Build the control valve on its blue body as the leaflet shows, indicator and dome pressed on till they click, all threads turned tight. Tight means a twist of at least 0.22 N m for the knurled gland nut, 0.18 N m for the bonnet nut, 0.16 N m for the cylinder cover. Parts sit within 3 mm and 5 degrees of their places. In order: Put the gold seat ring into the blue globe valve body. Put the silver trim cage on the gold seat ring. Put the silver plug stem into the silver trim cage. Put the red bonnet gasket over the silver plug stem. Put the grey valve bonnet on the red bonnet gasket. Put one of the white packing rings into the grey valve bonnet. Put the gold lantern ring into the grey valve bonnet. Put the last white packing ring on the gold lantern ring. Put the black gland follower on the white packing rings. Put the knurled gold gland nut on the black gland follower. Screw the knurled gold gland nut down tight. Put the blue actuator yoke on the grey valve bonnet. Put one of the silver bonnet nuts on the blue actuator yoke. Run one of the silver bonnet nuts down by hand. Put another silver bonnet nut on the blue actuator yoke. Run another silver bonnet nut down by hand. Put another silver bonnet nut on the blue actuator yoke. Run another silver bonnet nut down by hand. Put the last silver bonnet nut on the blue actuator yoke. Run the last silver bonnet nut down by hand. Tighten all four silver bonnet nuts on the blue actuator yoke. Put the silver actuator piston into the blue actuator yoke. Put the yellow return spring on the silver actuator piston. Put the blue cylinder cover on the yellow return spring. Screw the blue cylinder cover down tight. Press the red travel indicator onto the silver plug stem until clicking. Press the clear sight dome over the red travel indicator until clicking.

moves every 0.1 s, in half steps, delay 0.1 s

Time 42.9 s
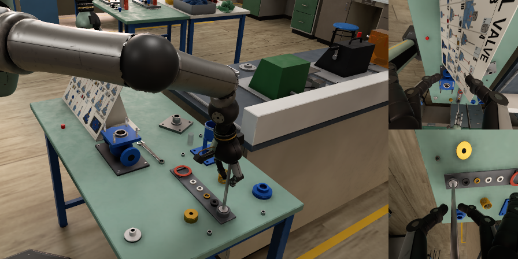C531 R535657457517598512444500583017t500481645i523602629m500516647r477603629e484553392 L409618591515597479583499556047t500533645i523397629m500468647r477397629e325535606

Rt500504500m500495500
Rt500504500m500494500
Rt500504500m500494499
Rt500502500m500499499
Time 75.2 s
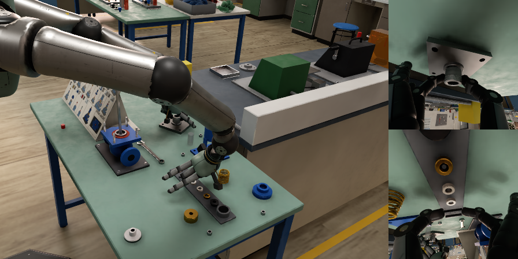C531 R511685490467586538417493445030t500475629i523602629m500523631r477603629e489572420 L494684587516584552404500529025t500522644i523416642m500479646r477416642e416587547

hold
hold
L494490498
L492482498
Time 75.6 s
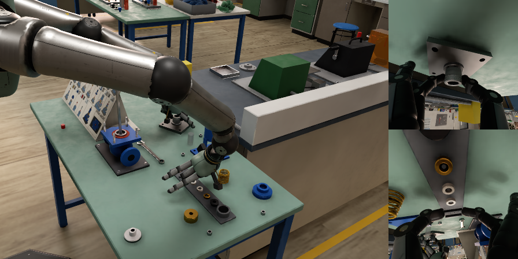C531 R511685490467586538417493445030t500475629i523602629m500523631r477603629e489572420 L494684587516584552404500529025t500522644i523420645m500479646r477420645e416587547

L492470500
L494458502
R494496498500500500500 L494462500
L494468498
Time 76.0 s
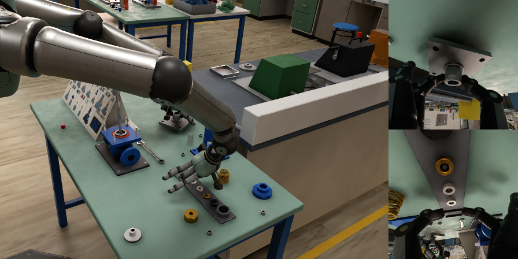C531 R512685490467586538417492445030t500475629i523602629m500523631r477603629e489572420 L494680587516584552404500530025t500522644i523420645m500479646r477420645e416583552

L494478498
R498498500
hold
L494492498
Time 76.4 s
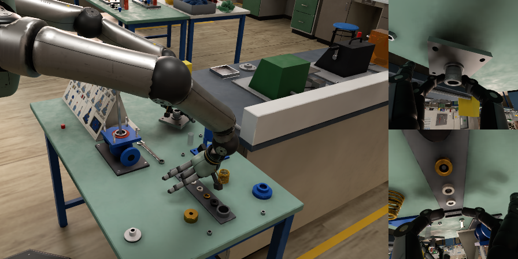C531 R512685490466586538417492445030t500475629i523602629m500523631r477603629e489572420 L494677587516584552404500530025t500522644i523420645m500479646r477420645e416581554

L492488498
L486472493500502500500
L479454489500506500500
L475446485500508500500
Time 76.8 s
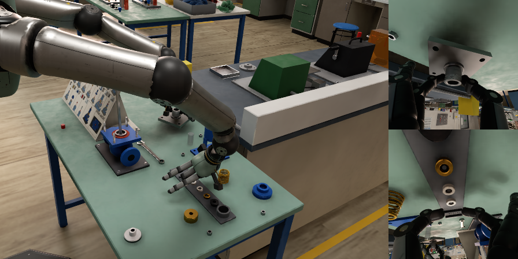C531 R512685490466586538417492445030t500475629i523602629m500523631r477603629e489572420 L492674586517584552405500531025t500522644i523420645m500479646r477420645e415579556

L473442485500508500500
L473430483500510500500
L469416480498512500500
L467404478498514500500e476434545
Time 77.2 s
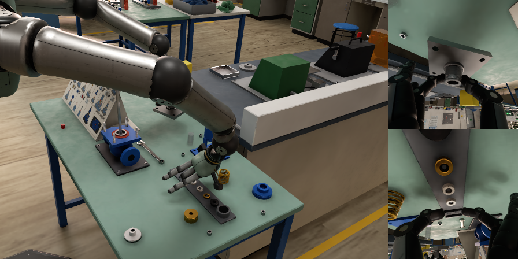C531 R512685490466586538417492445030t500475629i523602629m500523631r477603629e489572420 L487661583521584550407500538025t500522644i523420645m500479646r477420645e411570569

L467398478500514500500e480418531
L465394476500514500500e481398519
L463396476498514500500e482390509
L461396474498514500500e474390505
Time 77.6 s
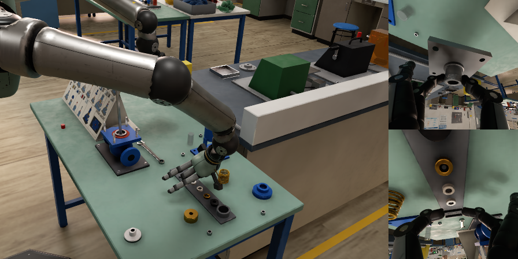C531 R512685490466586538417492445030t500475629i523602629m500523631r477603629e489572420 L482644579526584548412501547025t500522644i523420645m500479646r477420645e405552577

L457402474500514500500e468404502
L453406470500514500500e464412500
L448410465498516502500e458412498
R496496500 L440420459498516502500e456424498
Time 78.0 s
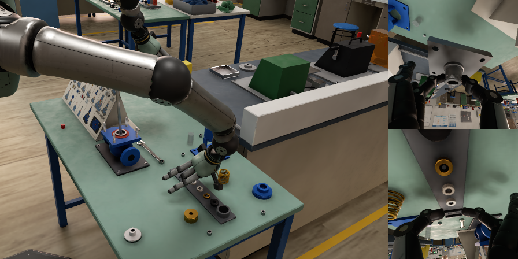C531 R512685490466586538417492445030t500475629i523602629m500523631r477603629e489572420 L473623573532584545418501557025t500522644i523420645m500479646r477420645e397529579

L432428453500514500500e454426492
L424442446500514500500e456436490
L419456444498514500500e458448492
L415472442498510502500e469446478
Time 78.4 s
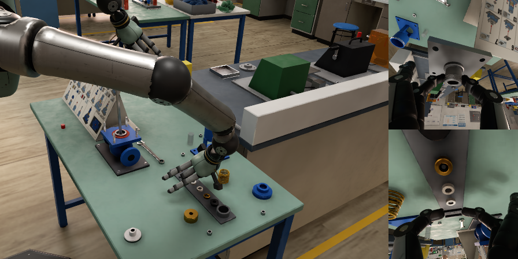C531 R511685490466586538417492445030t500475629i523602629m500523631r477603629e489572420 L457608561537584540426501567025t500522644i523420645m500479646r477420645e387513578

L415484440500506502500e481452469
L417496440500504502500e495468470
L421502442e504476468
L434502451e504466454
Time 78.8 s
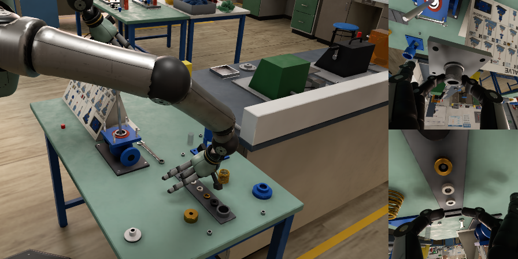C531 R511685490466586538417492445030t500475629i523602629m500523631r477603629e489572420 L442606550539584538429501571025t500522644i523420645m500479646r477420645e382503573

L446504461e502466450
L461500472e504480468
L475498483498500500500e501496486
L486496493e498500496
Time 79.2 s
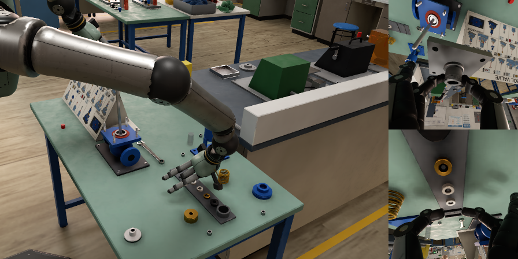C531 R511685490467586538417492445030t500475629i523602629m500523631r477603629e489572420 L430608541539584538429501571025t500522644i523420645m500479646r477420645e383497563

hold
L496494500
hold
hold
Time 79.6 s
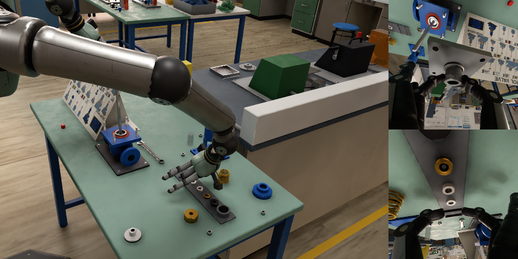C531 R511685490466586538417492445030t500475629i523602629m500523631r477603629e489572420 L429609541539584537429502571025t500522644i523420645m500479646r477420645e383496563

hold
hold
L496494500
L498496500
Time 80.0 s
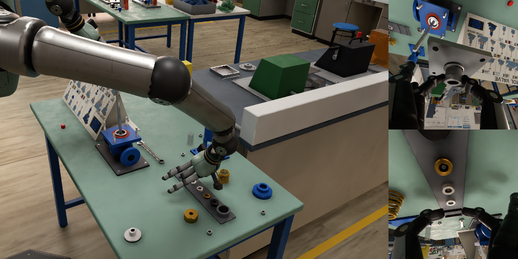C531 R511685490467586538417492445030t500475629i523602629m500523631r477603629e489572420 L429609541539584537429502571025t500522644i523420645m500479646r477420645e383497563

hold
hold
hold
L513494475
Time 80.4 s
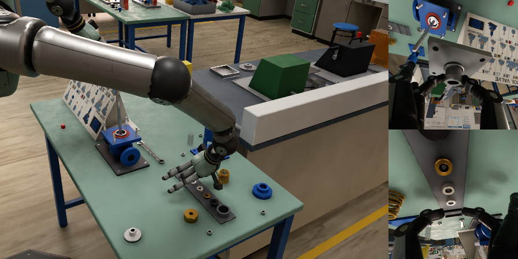C531 R511685490467586538417492445030t500475629i523602629m500523631r477603629e489572420 L430609541539584537429501571025t500522644i523420645m500479646r477420645e384497563

L532496453e536504456
L543498442e543506448
L541498442e538510452
L539498444e534512454
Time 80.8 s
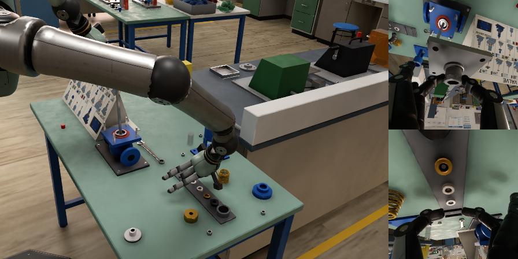C531 R511685490467586538417492445030t500475629i523602629m500523631r477603629e489572420 L438610532539584537429501571025t500522644i523420645m500479646r477420645e390498555

L534498450498500498500e530514457
L522508467e525514471
L507520486e523518483
L498516496e516516493
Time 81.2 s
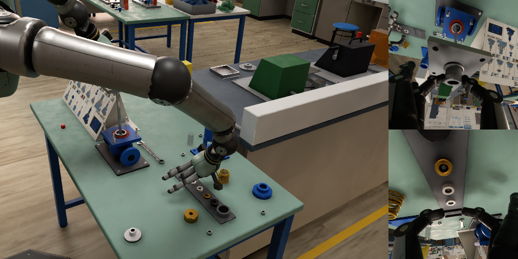C531 R511685490467586538417492445030t500475629i523602629m500523631r477603629e489572420 L444612523539584537429502570025t500522644i523420645m500479646r477420645e397500546

L496506500e506508498
Le502504500
hold
hold
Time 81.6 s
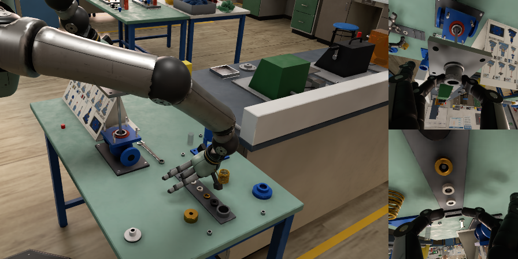C531 R511685490466586538417492445030t500475629i523602629m500523631r477603629e489572420 L445615523539584537429502570025t500522644i523420645m500479646r477420645e400502545

L496494498
L496500500
L496504500
L496504500
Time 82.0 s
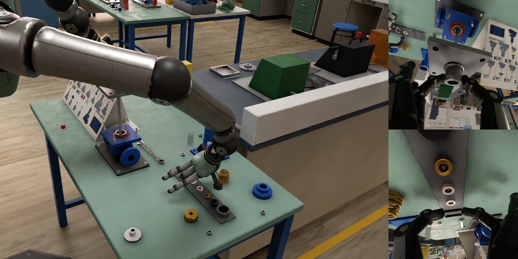C531 R511685490467586538417492445030t500475629i523602629m500523631r477603629e489572420 L445616523539585537429502570025t500522644i523420645m500479646r477420645e400503545

L496502500
L494502500
L494500498
hold
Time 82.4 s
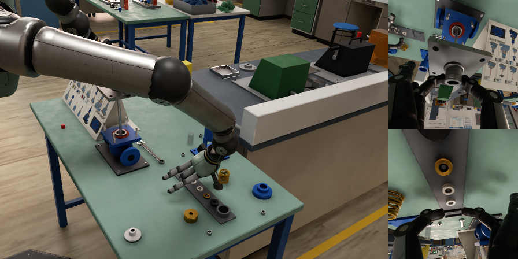C531 R511685490467586538417492445030t500475629i523602629m500523631r477603629e489572420 L445618523539585537429502570025t500522644i523420645m500479646r477420645e402504544

L496494500
hold
hold
L496524502
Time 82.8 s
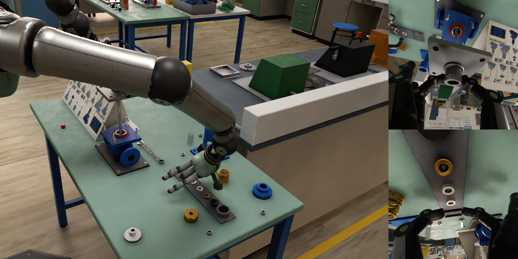C531 R511685490467586538417492445030t500475629i523602629m500523631r477603629e489572420 L445619523539585537429502570025t500522644i523420645m500479646r477420645e402505544

L498554502
L500564502e539548484
L500564502
L498564504e538570506
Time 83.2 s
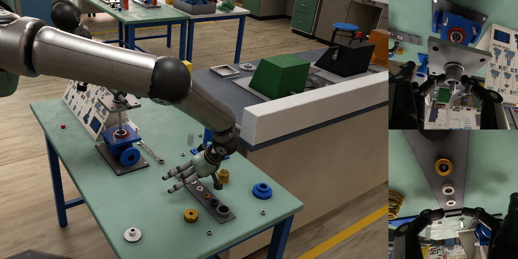C531 R512685490467586538417492445030t500475629i523602629m500523631r477603629e489572420 L446631523539585537429502570025t500522644i523420645m500479646r477420645e408512542

L496562504e533574516
L496550504e524558505
L496536502e516538499
L496520500e510528504
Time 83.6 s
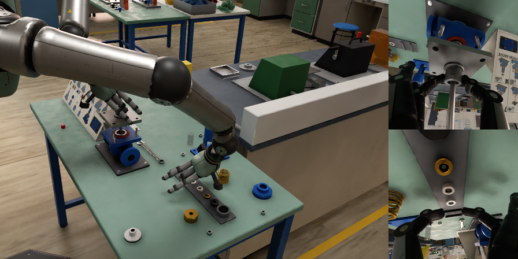C531 R511685490467586538417492445030t500475629i523602629m500523631r477603629e489572420 L446644524539585537429502570025t500522644i523420645m500479646r477420645e415526543

L494510500e506524510
hold
L496494500
hold
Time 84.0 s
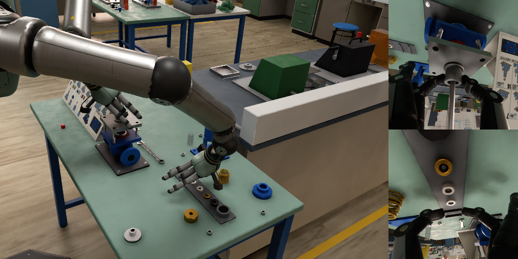C531 R511685490467586538417492445030t500475629i523602629m500523631r477603629e489572420 L446648524539584537429502570025t500522644i523420645m500479646r477420645e417531544

hold
hold
L496494498
L494498498
L494502498
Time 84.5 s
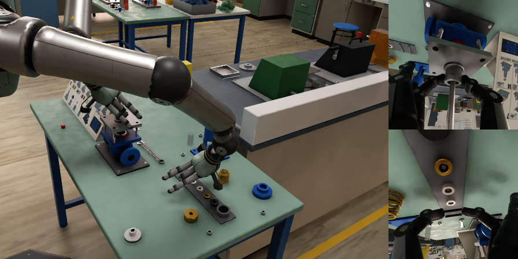C531 R511685490467586538417492445030t500475629i523602629m500523631r477603629e489572420 L446648524539585537429502570025t500522644i523420645m500479646r477420645e417531544

L494504498
L494504498
L494502498
L496502500
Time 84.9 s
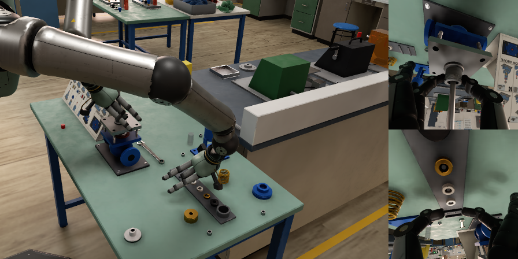C531 R511685490467586538417492445030t500475629i523602629m500523631r477603629e489572420 L446650524539585537429502570025t500522644i523420645m500479646r477420645e418533543

L496502500e502518510
L496504500e501522516
L496504500e501524516
L496502500
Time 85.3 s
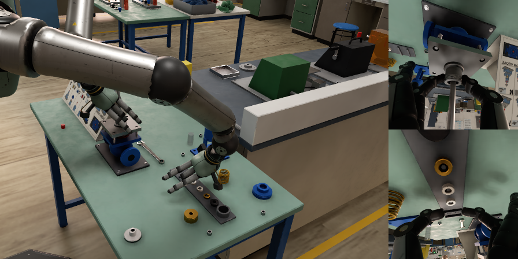C531 R511685490467586538417492445030t500475629i523602629m500523631r477603629e489572420 L446652524539585537429502570025t500522644i523420645m500479646r477420645e419536545

L496502498
L496502498
L496504500
L496504500
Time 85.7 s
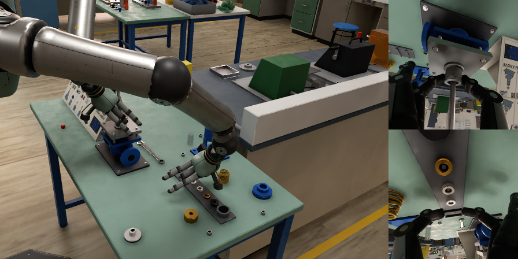C531 R511685490467586538417492445030t500475629i523602629m500523631r477603629e489572420 L446655524539585537429502570025t500522644i523420645m500479646r477420645e419539546

L496504500
L496502498
L496502498
L496502500
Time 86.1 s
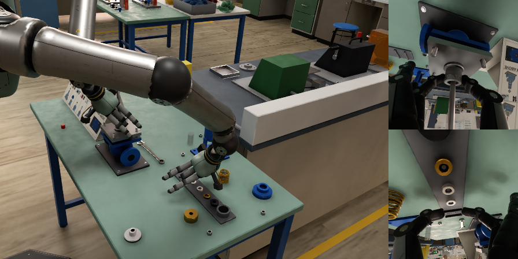C531 R511685490467586538417492445030t500475629i523602629m500523631r477603629e489572420 L446657524539585537429502570025t500522644i523420645m500479646r477420645e420541545

L496504500
L494502500
hold
hold
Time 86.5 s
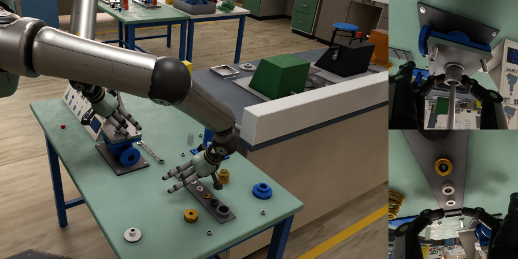C531 R511685490467586538417492445030t500475629i523602629m500523631r477603629e489572420 L446659524539584537429502570025t500522644i523420645m500479646r477420645e420543545

L496502500t500470485i500501500m500546471r500501500
Lt500475491i500497498m500540483r500497498
Lt500499504i500489493m500512500r500489493
Lt500531507i500484491m500473506r500484491
Lt500548502i500483489m500457503r500483489
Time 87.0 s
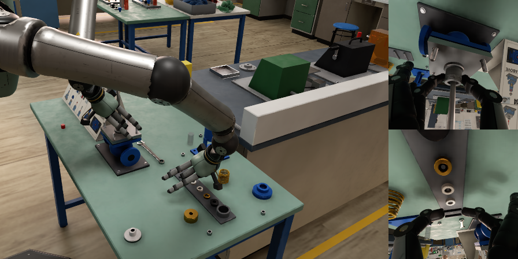C531 R511685490467586538417492445030t500475629i523602629m500523631r477603629e489572420 L446659524539584537429502570026t500523645i523418643m500479647r477418643e420543545

Lt500548498i500485489m500456500r500485489
Lt500534494m500466494
Lt500517495m500482494
hold
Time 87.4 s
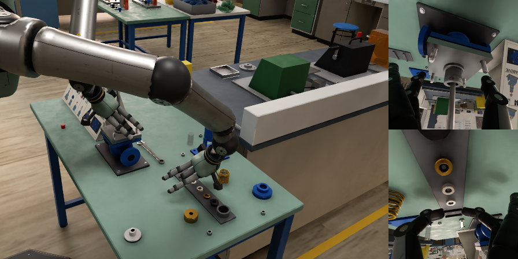C531 R511685490466586538417492445030t500475629i523602629m500523631r477603629e489572420 L446659524539585537429502570119t500571647i523399630m500433649r477399630e420543545

R498500500 L494494498t500502498m500498498
R498514506 L483478485t500497499m500504500
R496528510498498500500 L469460471t500493499m500508500
R496522508 L460458460500502500500t500491500m500510500
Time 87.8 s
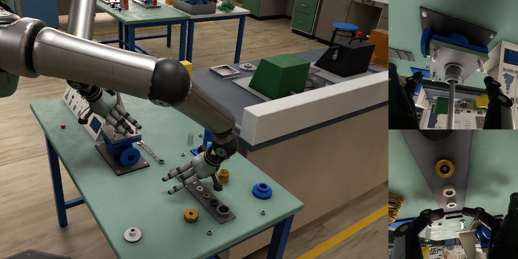C531 R511688491466586538417492444030t500475629i523602629m500523631r477603629e489573421 L443656522539585536429502570123t500572645i523398629m500430647r477398629e420542544

R498510502 L462460458500506502500t500490500m500511500
R498502500 L489444475500524504500t500491500m500511500
L520424499498542506500t500493500m500511500
L537412520496552510500t500494500m500511500e432424623
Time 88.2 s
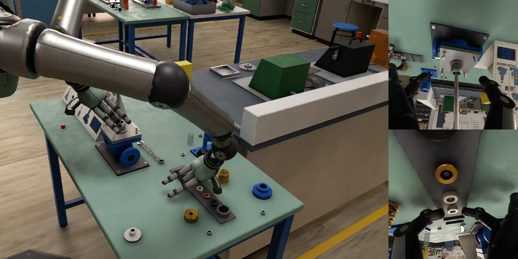C531 R511691491466586537418492444030t500475629i523602629m500523631r477603629e489576424 L440645514542586531439501579100t500561645i523398629m500443647r477398629e419535542

L541408532494558510500t500494499m500511499e407432642
L532408544496560510500t500493499m500511495
L519410555498560510500t500492499m500512490
L503422568498560510500t500491500m500511487
